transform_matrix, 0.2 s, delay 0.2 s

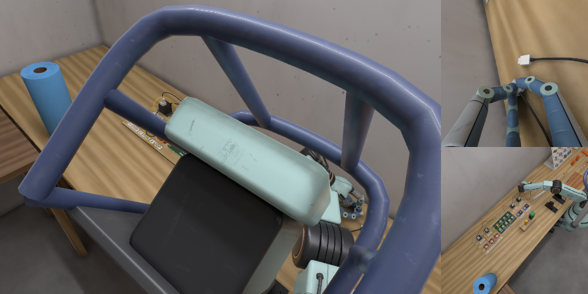R 639 160 886, 32 -74 -60, -23 55 -80, 5, tips 0 -2 143, 14 4 145, -14 4 145. Base. Camera -99 135 1679, 56 47 -69, 67 -74 4
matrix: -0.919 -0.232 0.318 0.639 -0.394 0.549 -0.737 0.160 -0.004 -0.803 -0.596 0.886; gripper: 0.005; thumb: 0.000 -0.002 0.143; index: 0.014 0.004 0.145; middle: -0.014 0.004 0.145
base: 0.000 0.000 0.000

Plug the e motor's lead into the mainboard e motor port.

matrix: -0.925 -0.149 0.350 0.635 -0.360 0.640 -0.679 0.168 -0.123 -0.754 -0.646 0.928; gripper: 0.000; thumb: 0.000 0.005 0.139; index: -0.007 -0.003 0.132; middle: 0.008 -0.003 0.132
